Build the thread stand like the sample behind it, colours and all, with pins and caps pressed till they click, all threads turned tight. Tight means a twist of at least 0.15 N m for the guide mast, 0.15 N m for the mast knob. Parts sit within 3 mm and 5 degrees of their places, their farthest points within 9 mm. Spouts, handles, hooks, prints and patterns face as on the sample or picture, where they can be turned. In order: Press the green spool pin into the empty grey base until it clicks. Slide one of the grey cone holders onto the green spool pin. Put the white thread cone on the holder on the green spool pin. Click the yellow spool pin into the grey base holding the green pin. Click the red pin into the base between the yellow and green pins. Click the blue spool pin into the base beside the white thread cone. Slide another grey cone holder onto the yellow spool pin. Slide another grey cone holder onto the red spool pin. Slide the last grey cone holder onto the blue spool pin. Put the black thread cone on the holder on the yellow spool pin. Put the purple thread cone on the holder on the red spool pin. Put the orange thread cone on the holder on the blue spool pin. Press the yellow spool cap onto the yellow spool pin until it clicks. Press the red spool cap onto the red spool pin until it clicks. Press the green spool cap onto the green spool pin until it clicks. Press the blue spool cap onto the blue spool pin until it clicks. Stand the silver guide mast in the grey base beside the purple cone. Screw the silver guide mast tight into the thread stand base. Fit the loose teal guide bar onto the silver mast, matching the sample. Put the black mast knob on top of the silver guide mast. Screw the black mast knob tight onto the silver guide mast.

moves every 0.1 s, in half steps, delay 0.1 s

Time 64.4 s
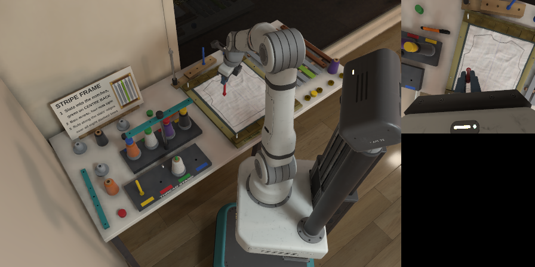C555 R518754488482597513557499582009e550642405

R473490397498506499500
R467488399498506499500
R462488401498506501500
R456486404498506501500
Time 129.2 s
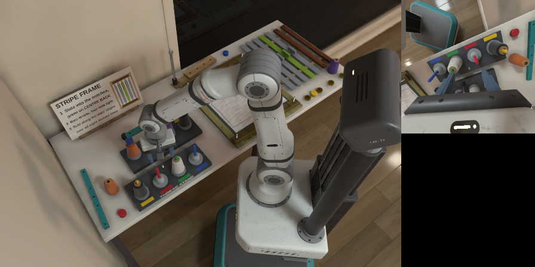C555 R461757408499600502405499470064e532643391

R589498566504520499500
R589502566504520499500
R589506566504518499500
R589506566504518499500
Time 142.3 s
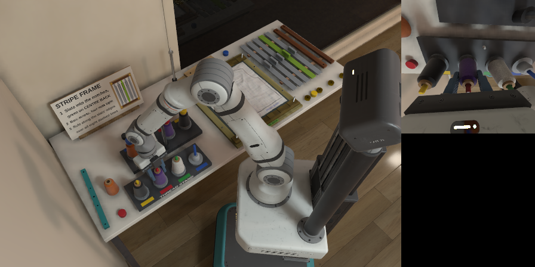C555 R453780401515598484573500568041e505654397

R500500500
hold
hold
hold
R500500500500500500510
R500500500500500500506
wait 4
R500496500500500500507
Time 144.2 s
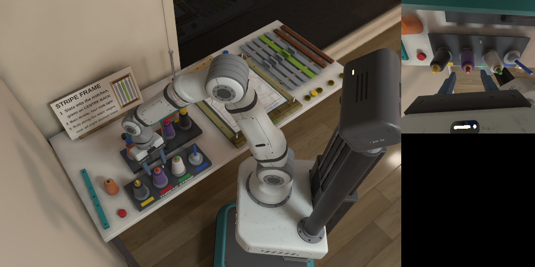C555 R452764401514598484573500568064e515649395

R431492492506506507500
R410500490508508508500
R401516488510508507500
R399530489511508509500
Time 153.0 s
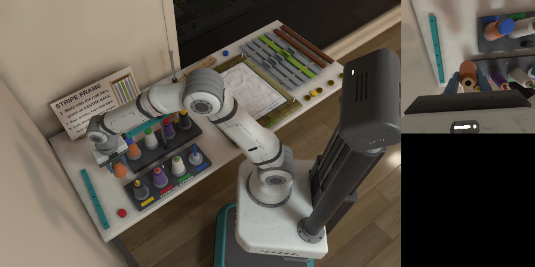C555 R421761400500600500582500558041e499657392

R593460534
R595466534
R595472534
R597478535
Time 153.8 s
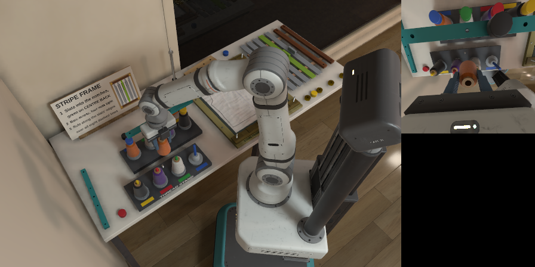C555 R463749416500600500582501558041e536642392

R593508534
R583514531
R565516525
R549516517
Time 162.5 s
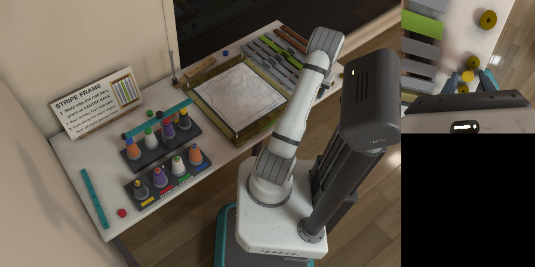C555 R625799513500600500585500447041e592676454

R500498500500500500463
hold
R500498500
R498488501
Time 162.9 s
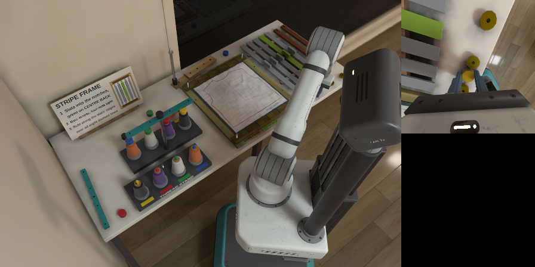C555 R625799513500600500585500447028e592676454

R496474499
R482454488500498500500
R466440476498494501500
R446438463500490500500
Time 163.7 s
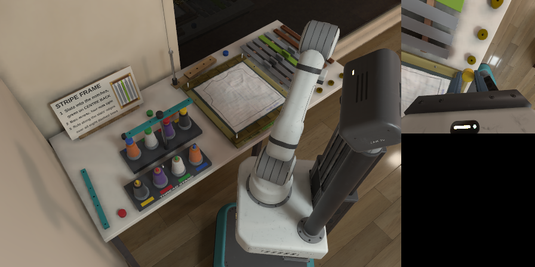C555 R606780502501600500589500455028e577657438

R413474441501486502500
R413476441500486500500
R411478442498486501500
R411480442498486501500
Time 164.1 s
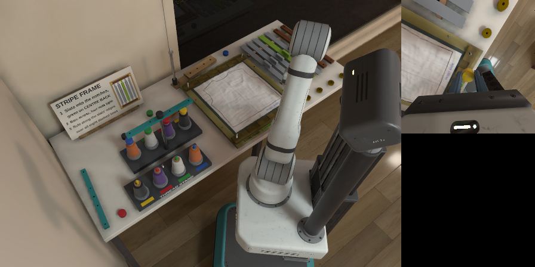C555 R590775490501600501593500464028e569650428

R413482441499486502500
R413482441501486502500
R411482444500486500500
R411484442498486501500
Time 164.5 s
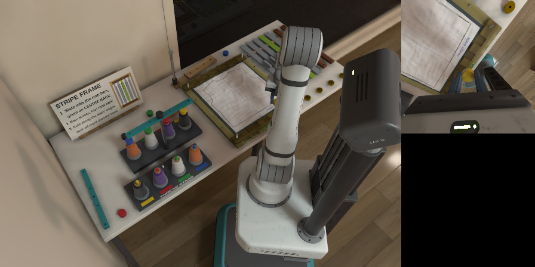C555 R568771476500600501597500475028e558643412

R411484442499486502500
R411484442501486502500
R411484442500486500500
R411484444498486501500
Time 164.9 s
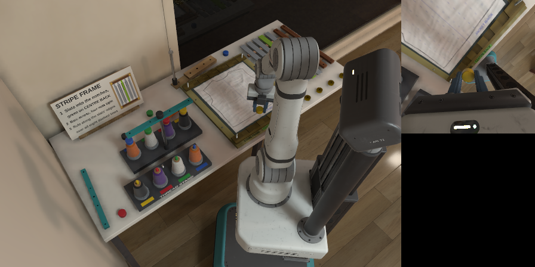C555 R548767463501600501599499486028e554640398

R411484444499486502500
R411486442499486502500
R411486442499486502500
R411488442499486502500
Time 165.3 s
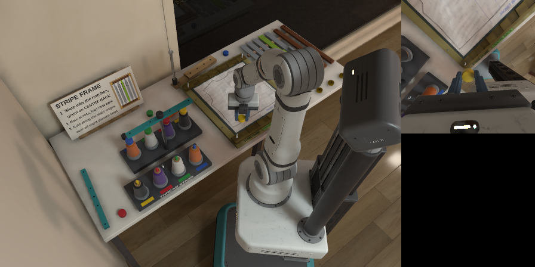C555 R529764450501600501600499496028e555640388

R409488443498486501500
R410488444498484501500
R408488445499484502500
R407488443499486502500
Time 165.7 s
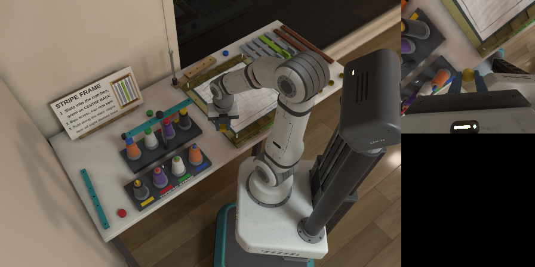C555 R510762438501600500600499508028e555640387

R409490443501486502500
R407492443500486500500
R407494441498486501500
R407494441498486501500
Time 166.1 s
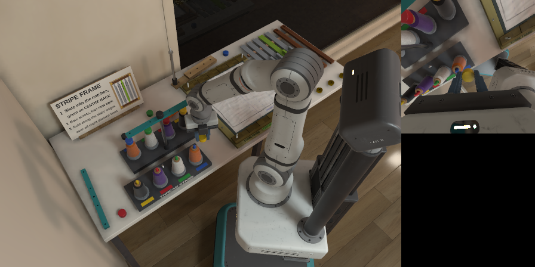C555 R490760424501600501598499518028e550640390

R407496443499486502500
R407498443499486502500
R407500443498486501500
R407500441498486501500
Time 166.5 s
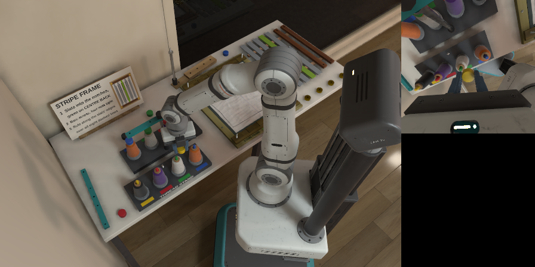C555 R473759413500600501596500527028e541641391

R405502442498486501500
R405504442501486502500
R407508443501486502500
R416510447498486501500
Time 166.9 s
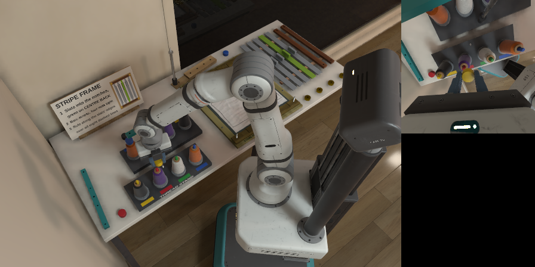C555 R451760399500600501592499539028e523645390

R427510454498488501500
R445512466498492501500
R464514477501494502500
R482516488
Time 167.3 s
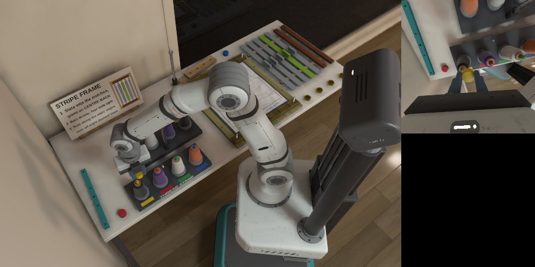C555 R438762390501600500589499545028e513649388

R495514497
R500510500
hold
R500500500
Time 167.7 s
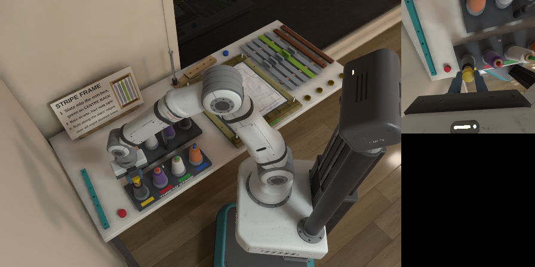C555 R436765389500600500588500547028e510650387

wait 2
R500500500
R501504498
R503508497
R503510497
R502510499
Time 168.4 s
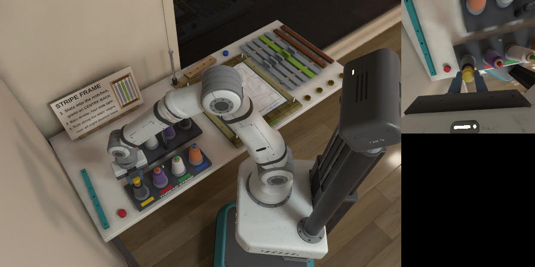C555 R436766388500600500588500547028e510650387

R500510500
R500510500
R500510500
R500510500
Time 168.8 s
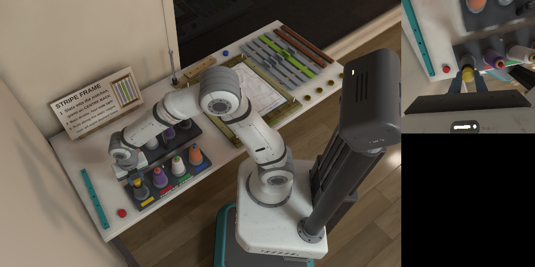C555 R436768388500600500588500547028e509651387

R500512500
R500512500
R502514499
R500518500
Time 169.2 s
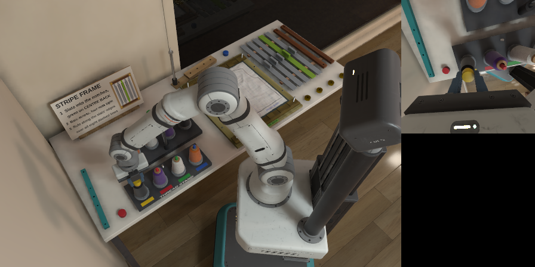C555 R436770388499600500588500547028e508652387

R500522500499500498500
R500526500
R498502501500500500500
R500500500
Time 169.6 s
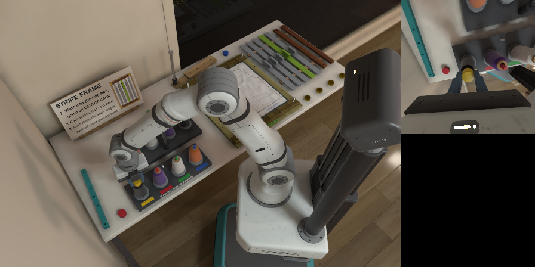C555 R436770388499600500588500547028e508652387

hold
hold
hold
hold
R502506499
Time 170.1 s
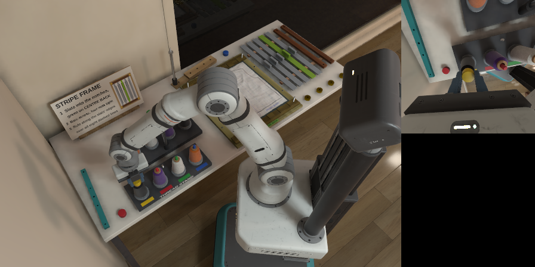C555 R436770388500600500588500547028e508652387

R502510499
R500510500499500498500
R500512500
hold
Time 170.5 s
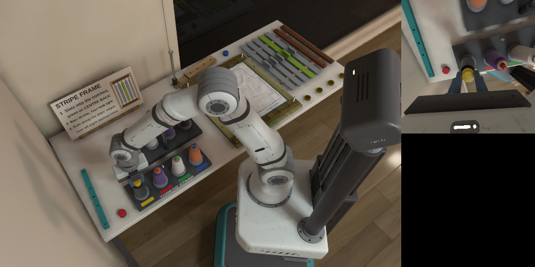C555 R436770388500600500588500547028e507652387

hold
R502508499
R502504499500500500510
R502504499500500500506
hold
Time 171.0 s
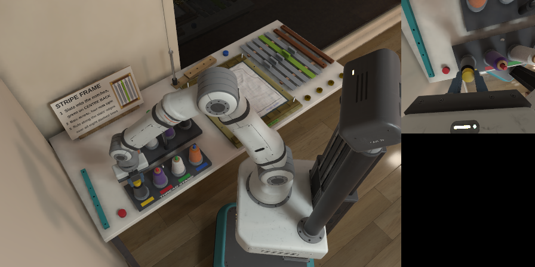C555 R436770388499600500588500547032e508652387

R500502500
R500496500500500500507
R500486500
R500474500500500500516
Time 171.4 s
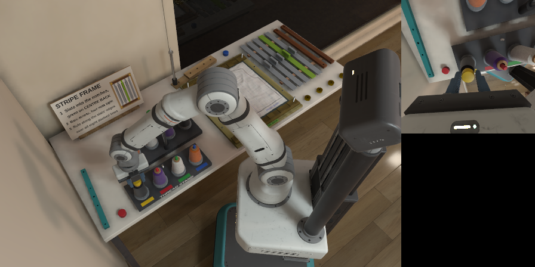C555 R436770388500600500588500547035e508652387

R500468500
R498468494
R493470477499498498500
R486474456499494498500
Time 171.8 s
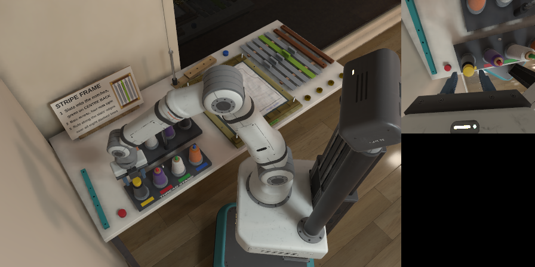C555 R435762386500600500588500547050e511650386

R469490440500490500500
R455512436500488500500
R444546449500488500500
R445574466500490500500
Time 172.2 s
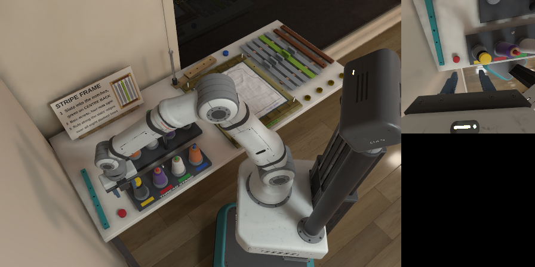C555 R426765373500600500584499554050e503654381

R455592481498492501500
R471598492
R485588498
R494572500
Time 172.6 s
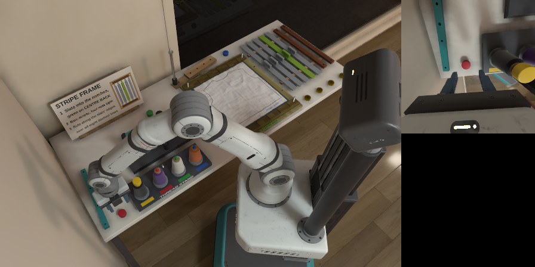C555 R419785371501600500582500557050e489665379

R498550501
R500530500
R502512499
hold
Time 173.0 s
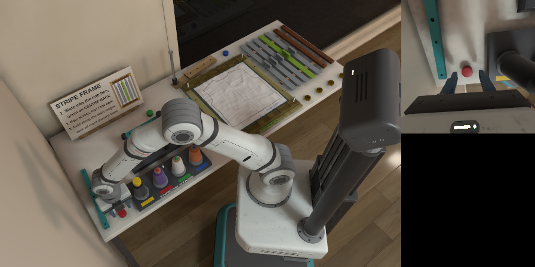C555 R419793371500600500582500557050e485669379

hold
R500500500
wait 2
R498512499
R497524497
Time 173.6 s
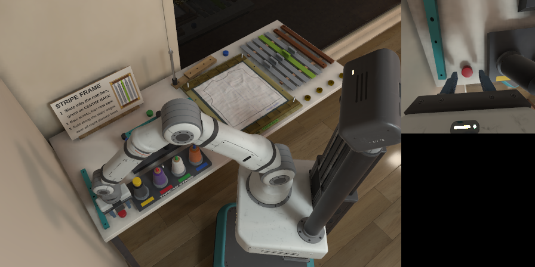C555 R419794371500600500582500557050e484670378

R497526497
R499522498
R500512500
hold
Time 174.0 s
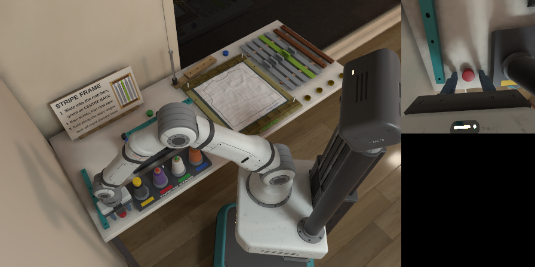C555 R418799370500600500582500557050e482672378

hold
R500500500500498500460
R500500500500498500460
R502500499500500500460
hold
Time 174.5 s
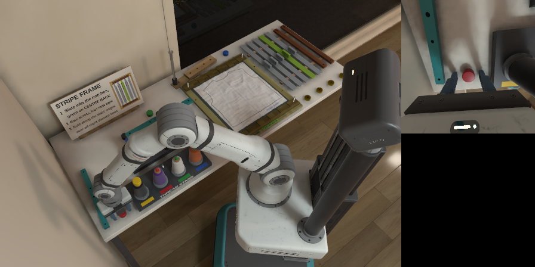C555 R418799370500600500582500558050e482672378

hold
hold
R500500500500500500460
R500500500500500500462
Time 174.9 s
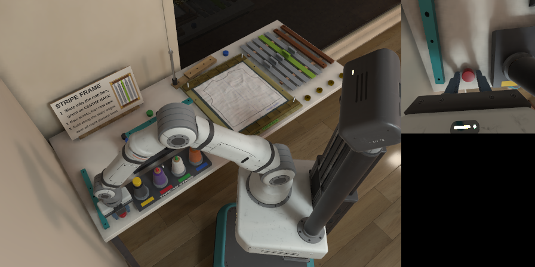C555 R418799370500600500582500558029e482672378

hold
hold
R501492502
R500480500
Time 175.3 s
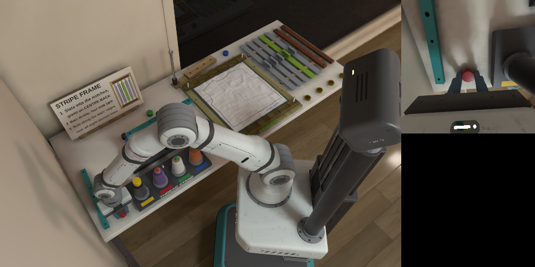C555 R418799370500600500582500558029e482672378

R508462498
R521440494
R540424495
R557418496
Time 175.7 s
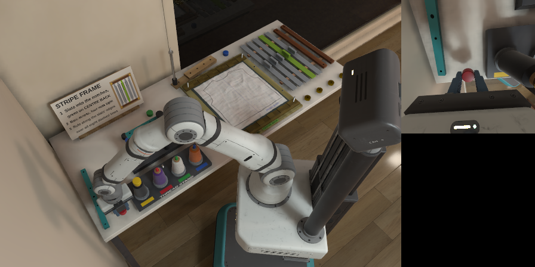C555 R422788369500600500582500558029e487667378

R568420504
R571424515
R567428533
R560432552
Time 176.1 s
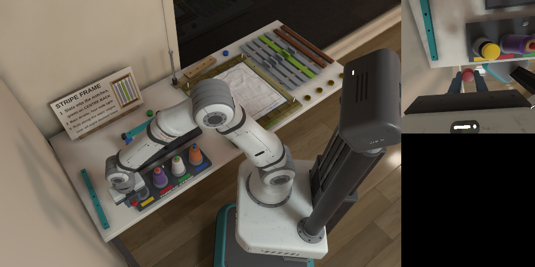C555 R438769373500600500582501558029e509651381

R552442568
R546456583
R539476587
R533496582
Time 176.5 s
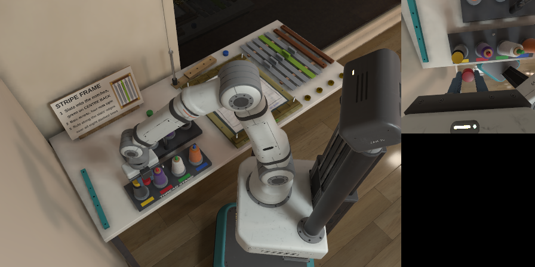C555 R448760389500600499582501558029e523645388

R529512565
R521518546
R513518525
R505518511
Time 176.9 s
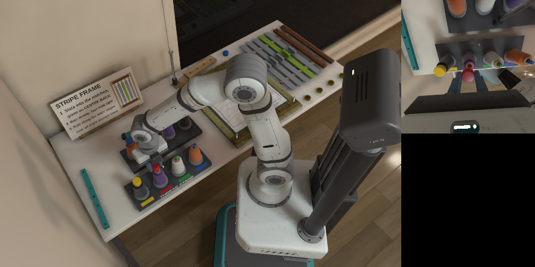C555 R453762400500600499582500558029e524645391

R501514502
hold
hold
R500500500
hold
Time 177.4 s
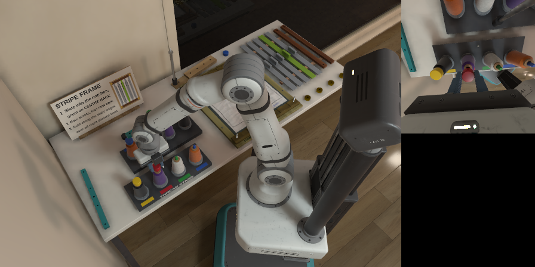C555 R453765400500600500582500558029e523645391

hold
R500502500
R500506500
R499508502
R501510502
R500510500
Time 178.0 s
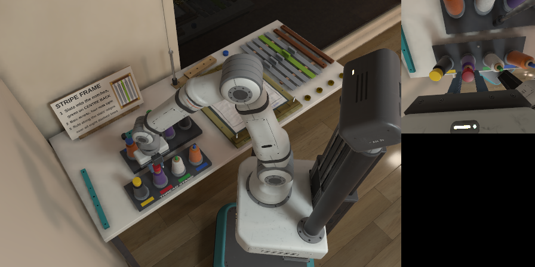C555 R453766401500600500582500558029e522645391

R500510500
R500510500
R500510500
R500510500
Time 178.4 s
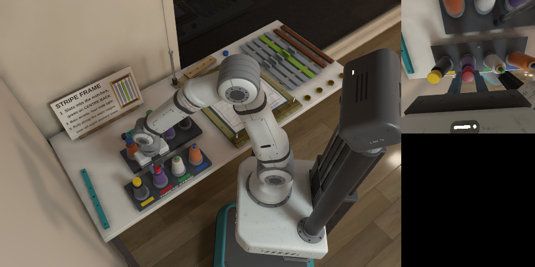C555 R453769401500600500582500558029e520646392

R500510500
R500510500
R502516499
R502520499
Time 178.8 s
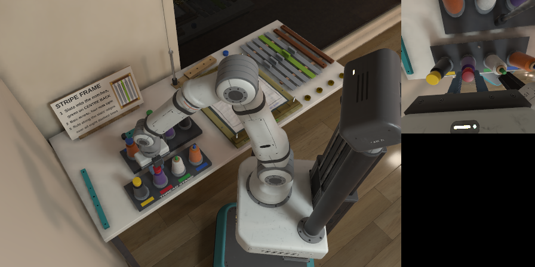C555 R453769401500600500582500558029e519646392

R500522500
R498500501
R500500500
hold
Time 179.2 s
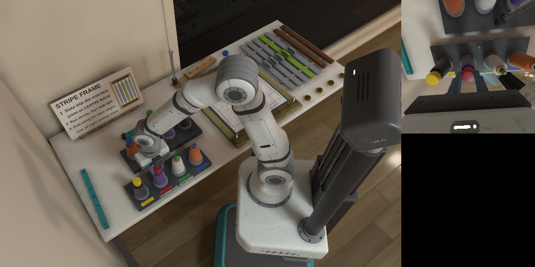C555 R453770401500600500582500558029e519647392

hold
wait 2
R502504499
R502508499
R502510499
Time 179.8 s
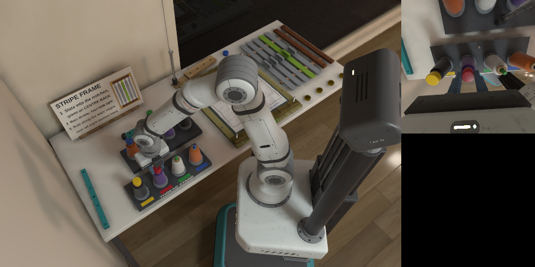C555 R453770401500600500582500558029e519646392

hold
R500510500
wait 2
R502506499
R502504499500500500510
R500504500500500500506
hold
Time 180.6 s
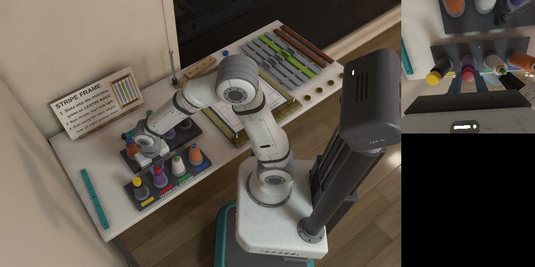C555 R453770401500600500582500558035e519647392

hold
R502496499500500500506
R502486499
R500474500500500500515
